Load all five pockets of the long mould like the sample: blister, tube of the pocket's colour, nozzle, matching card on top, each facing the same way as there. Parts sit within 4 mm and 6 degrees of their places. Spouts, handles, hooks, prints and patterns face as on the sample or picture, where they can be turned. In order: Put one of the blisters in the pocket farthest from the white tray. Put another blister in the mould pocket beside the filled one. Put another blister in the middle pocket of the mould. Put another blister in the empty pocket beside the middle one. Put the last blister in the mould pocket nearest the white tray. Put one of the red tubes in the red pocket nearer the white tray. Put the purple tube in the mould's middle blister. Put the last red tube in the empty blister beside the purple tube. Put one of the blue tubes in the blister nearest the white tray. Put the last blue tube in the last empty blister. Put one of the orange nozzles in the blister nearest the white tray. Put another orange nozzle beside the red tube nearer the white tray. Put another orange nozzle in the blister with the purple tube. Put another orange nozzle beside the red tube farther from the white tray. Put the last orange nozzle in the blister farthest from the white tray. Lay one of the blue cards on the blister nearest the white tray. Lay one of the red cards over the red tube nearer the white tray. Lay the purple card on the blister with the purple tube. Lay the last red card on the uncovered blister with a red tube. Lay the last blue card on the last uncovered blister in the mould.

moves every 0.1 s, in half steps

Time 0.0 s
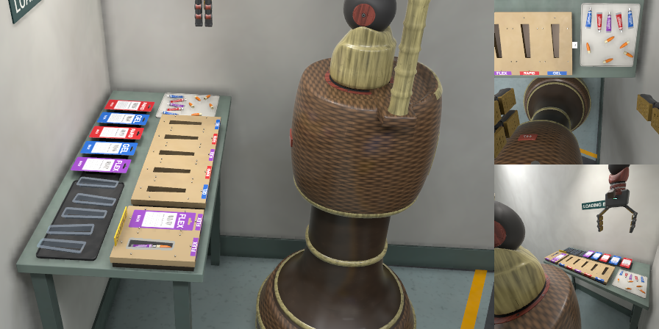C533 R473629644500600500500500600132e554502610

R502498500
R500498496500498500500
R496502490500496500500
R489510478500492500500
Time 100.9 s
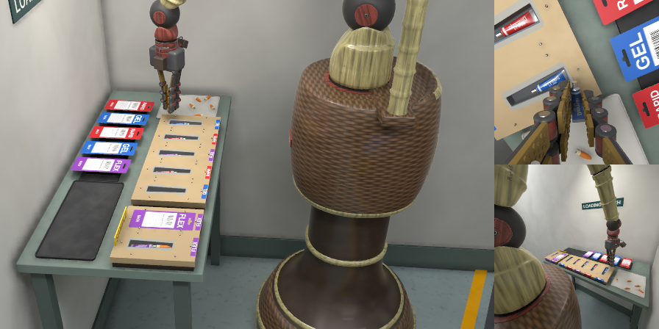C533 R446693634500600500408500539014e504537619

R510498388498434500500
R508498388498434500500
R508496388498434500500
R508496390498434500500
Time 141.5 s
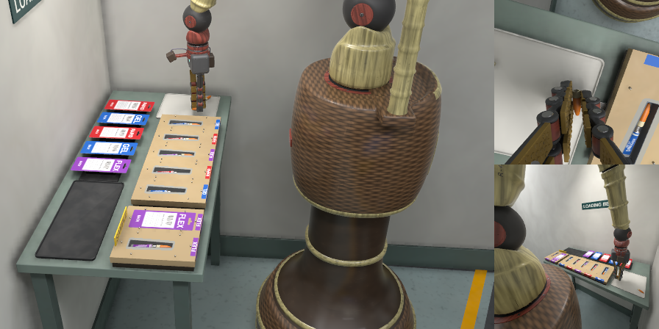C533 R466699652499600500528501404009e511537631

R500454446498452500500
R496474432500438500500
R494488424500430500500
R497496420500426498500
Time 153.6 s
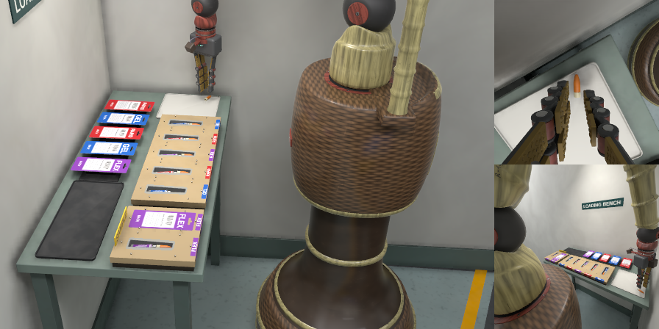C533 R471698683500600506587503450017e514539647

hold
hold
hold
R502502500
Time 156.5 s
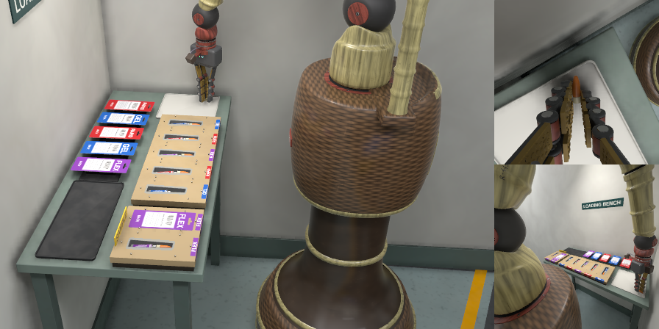C533 R471706681500600506587503451009e511545648

R501458484500484500500
R499442470500470498500
R495440454500454496500
R496454440498440496500
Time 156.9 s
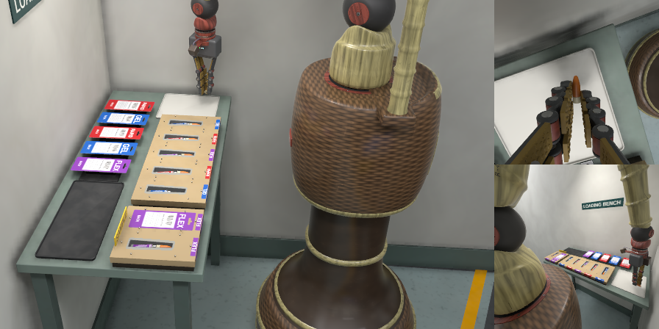C533 R470696675500600506596502471009e514536642

R496474436498430496500
R494488434498428496500
R494496432498428496500
R496498432498426496500
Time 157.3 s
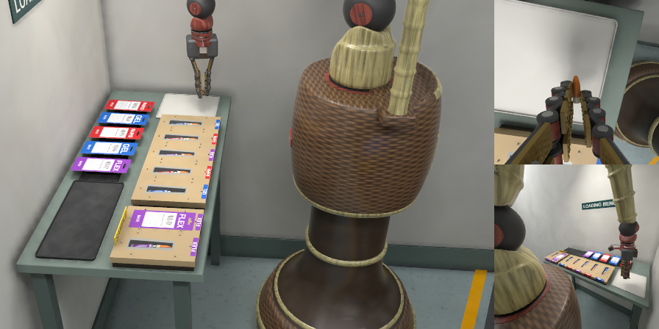C533 R469693661500600506597499523009e514532634

R496498432498426496500
R496496430498426498500
R494496430498428498500
R496496432498428496500
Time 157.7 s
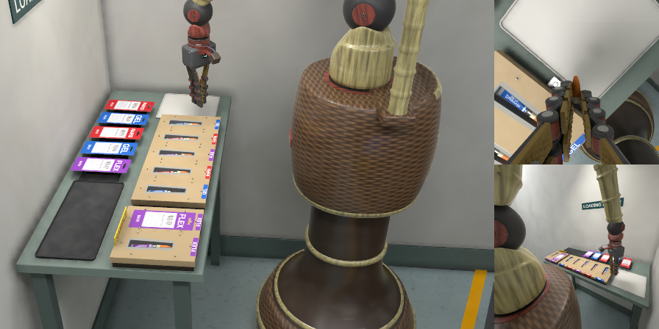C533 R468693646500600505571497571009e512530626

R496498432498426496500
R494498432496426498500
R496498432496428498500
R496496434498428498500
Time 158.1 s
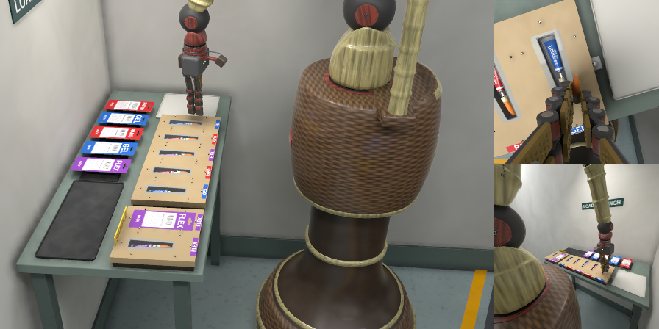C533 R466693631500600504523496597009e510529618

R496496434498426498500
R494496432498426498500
R494498432498428498500
R494498432498428498500
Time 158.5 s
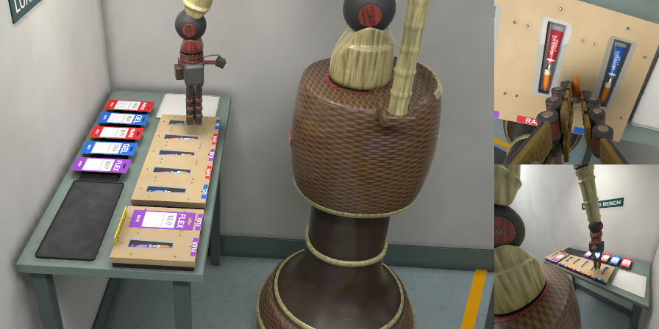C533 R465693617500600504469496595009e509529609

R496498434498426498500
R496496434496426498500
R496496434496428498500
R494498434498428498500
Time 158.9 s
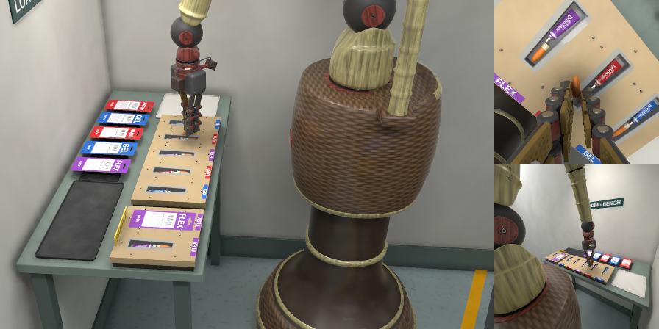C533 R464693602500600503424498565009e508529600

R494498434498426498500
R494498434498426498500
R494496436498426498500
R496496436496426498500
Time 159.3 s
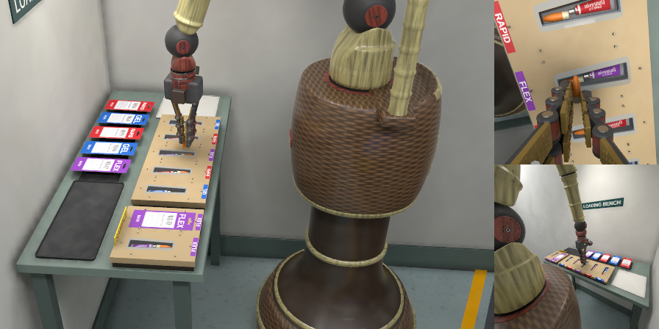C533 R462693587500600503401500515009e507529591

R496496434496428498500
R496498434498428500500
R496498434498426500500
R494496436496426500500
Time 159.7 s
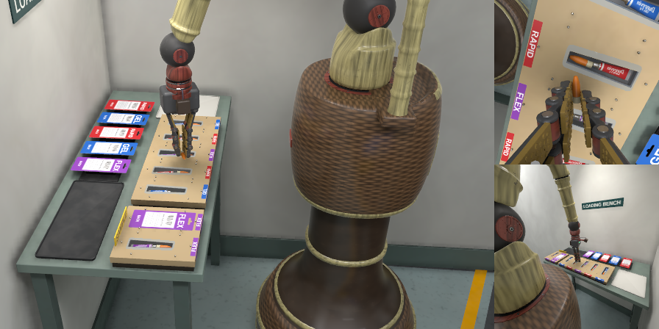C533 R461693572500600502408501461009e507530582

R494496436496428498500
R496498436498428498500
R496498434498426500500
R496496436498426500500
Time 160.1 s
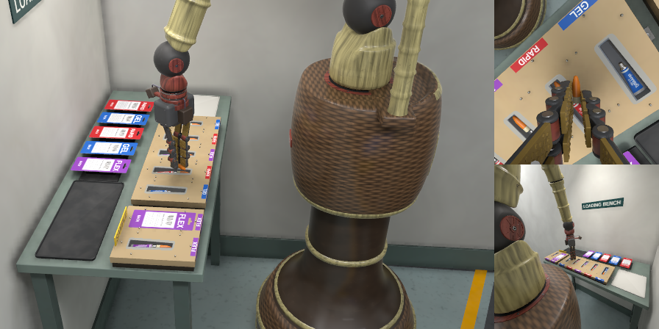C533 R459693558500600501442501419009e507532574

R496498440498432500500
R496500446496440500500
R497508458496452500500
R497516468498462500500
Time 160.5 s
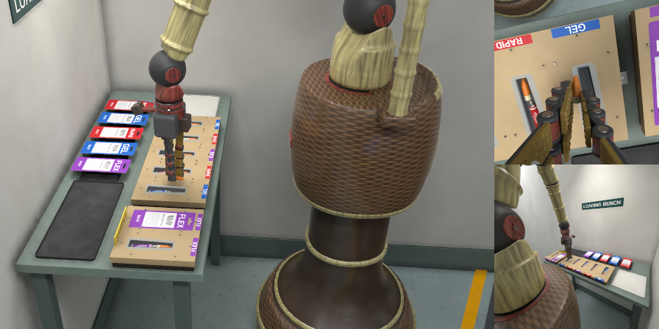C533 R458694546500600501483500401009e507534568

R501516480500476500500
R500510490498488500500
R502504498498494500500
hold
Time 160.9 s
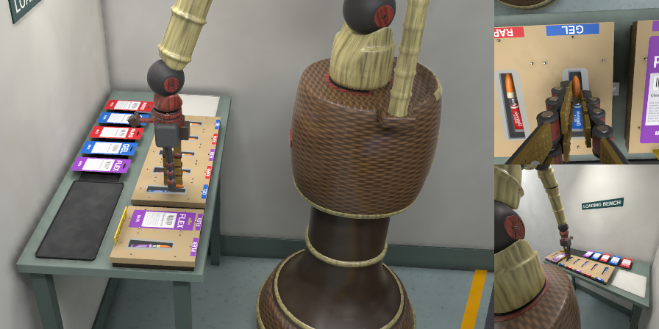C533 R458698543500600500496500400009e505537565

hold
hold
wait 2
R502496504
R502496506
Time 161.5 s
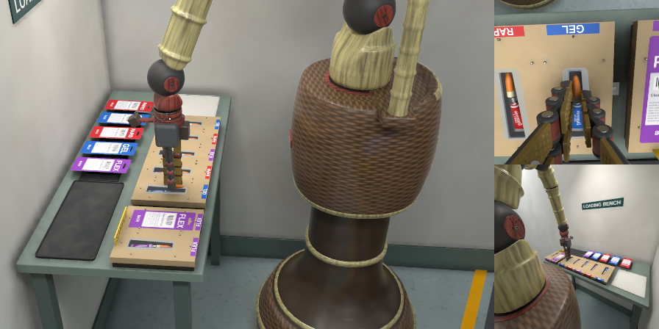C533 R458697543500600500496500400009e505537565

hold
R502496502
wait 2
R502500502
R502502502
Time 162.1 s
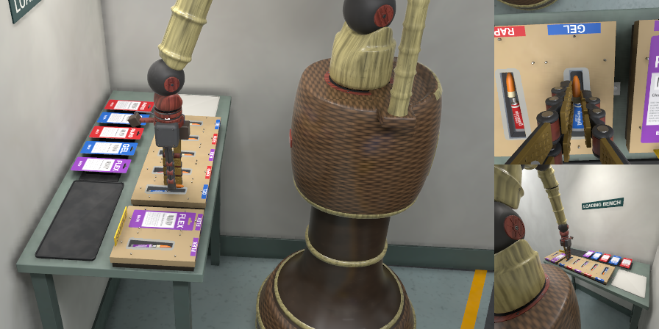C533 R458698543500600500496500400009e505537566

R504506502
R502506500
R502504500
R502500502500500502506
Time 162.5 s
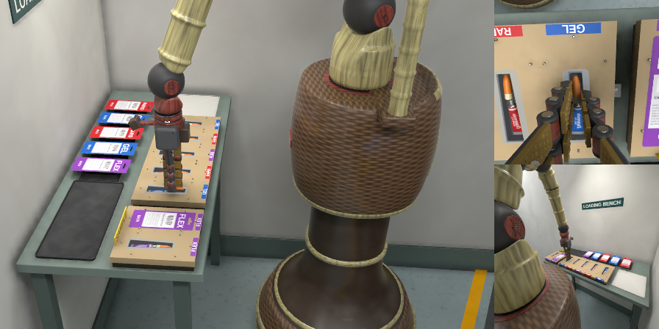C533 R458699543500600500496500400009e504539565

hold
hold
hold
hold
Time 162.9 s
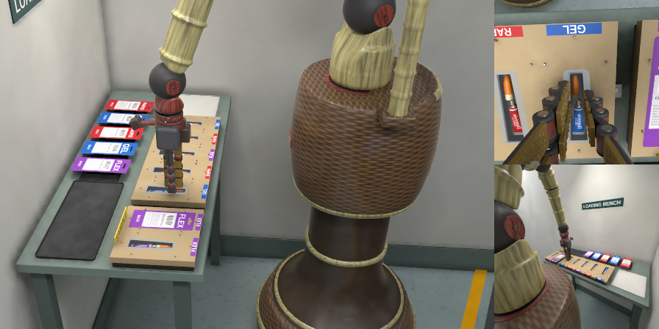C533 R458700543499600500496500400016e504539565

hold
hold
hold
R500488504500502500540
R498480508500506500540
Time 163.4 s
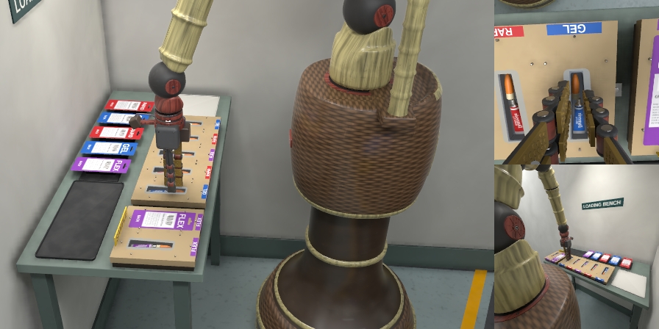C533 R458698543499600500495500400015e505538565

R491468522500518500540
R487462536500532500540
R476470551500550500540
R468486565500562500540
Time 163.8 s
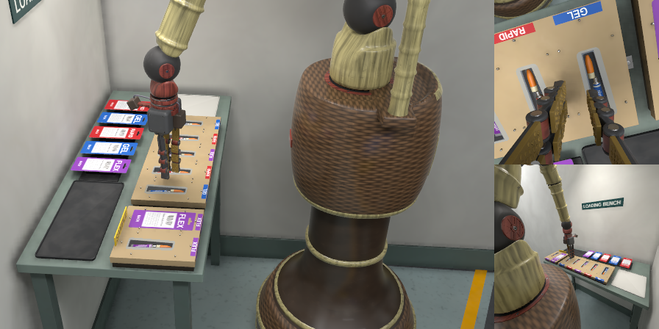C533 R454693552500600500466500406029e505534571

R466494571500568500540
R466496573500570500540
R466496573500570500533
R466498573502570500500
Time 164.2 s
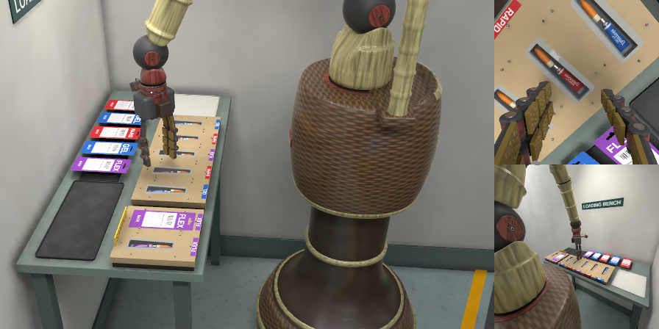C533 R446693567500600499424500435064e501535580

R466496573502570500500
R466498575502570500500
R464496575502570502500
R464496573502570502500
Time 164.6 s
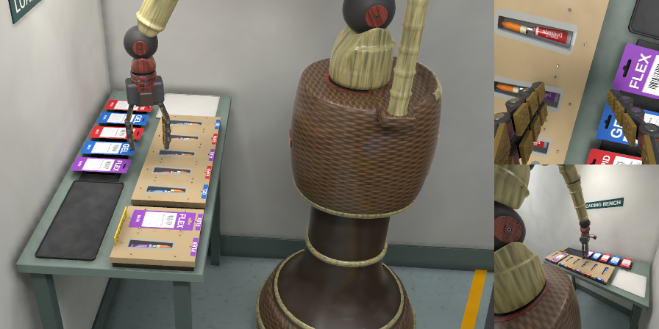C533 R437693583500600500402500483075e497537590

R466496573502570500500
R466498573500570500500
R466496573500570502500
R466498575502570502500
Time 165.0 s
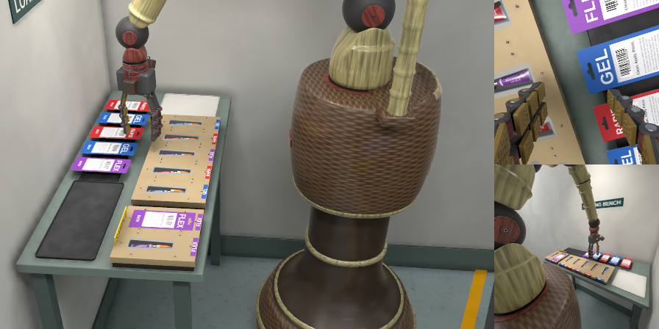C533 R430693599500600499406500535075e494540599

R466496575502570500500
R466496573502570500500
R464496573502572500500
R466498573502572500500
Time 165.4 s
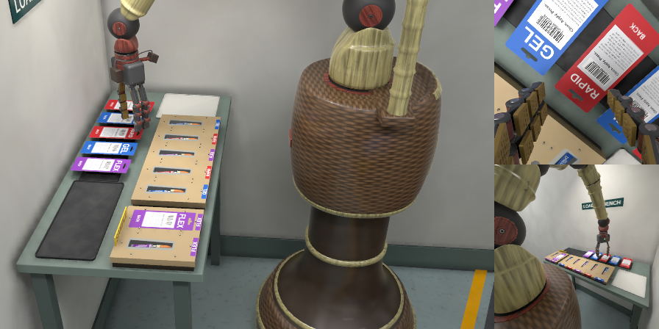C533 R421693615501600500437501578075e491544608

R466498573500570502500
R466496571500568502500
R468496567502564500500
R472500559502556500500
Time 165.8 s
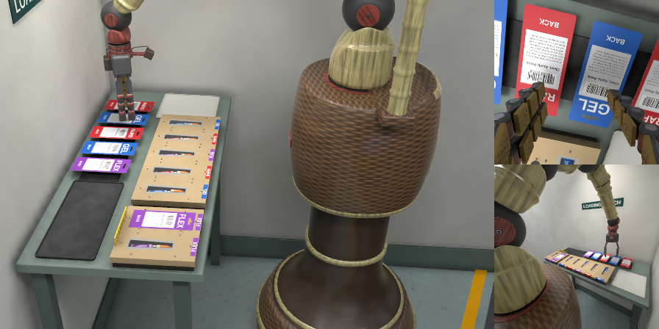C533 R414693630500600500482500598075e488548616

R478506547502546502500
R485510536502534502500
R491510520500522500500
R496506510500512500500
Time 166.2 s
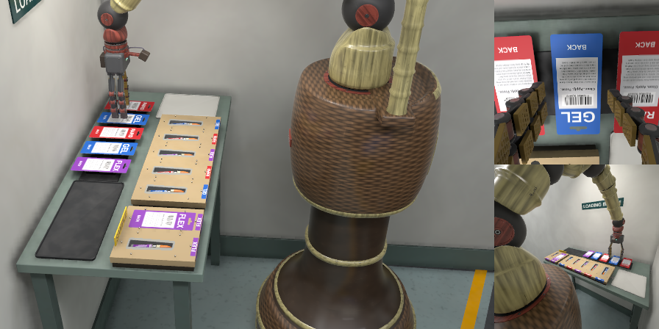C533 R410695636500600499505501600075e485553620

R500502504
hold
hold
hold
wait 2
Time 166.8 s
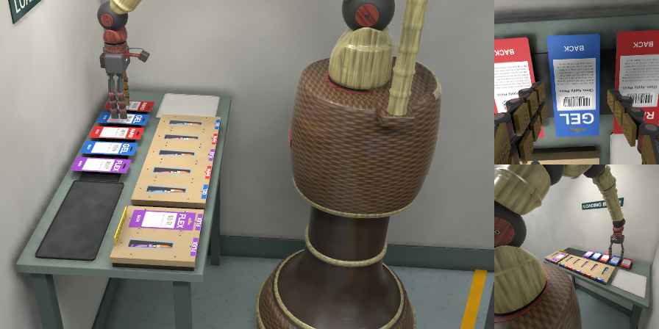C533 R410696637500600500506500600075e485554621

R502498498
hold
R502496498
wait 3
R502504498
